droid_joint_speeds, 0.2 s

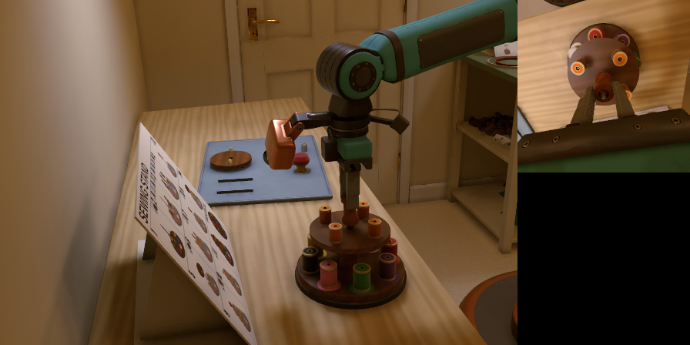R joints 8 2 98 0 81 14, 665 -86 162, -1 0 -100, 38 93 0, 29. Camera 1229 634 601, -44 -81 -39, -87 50 -6

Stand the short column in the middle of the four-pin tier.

[0.01, 0.01, 0.06, 0.00, -0.06, -0.01, 0.83]
